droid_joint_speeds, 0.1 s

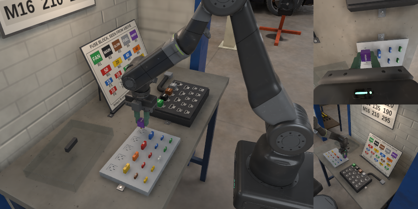R joints 0 39 91 0 50 -80, 540 -67 51, 1 0 -100, -98 18 -1, 27. Torso joints 500. Base. Camera 279 631 653, 23 -79 -58, -96 -27 -1

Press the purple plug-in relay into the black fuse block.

[0.32, -0.22, -0.09, 0.00, 0.31, -0.32, 1.00, 0.000, 0.000, 0.000, 0.00]
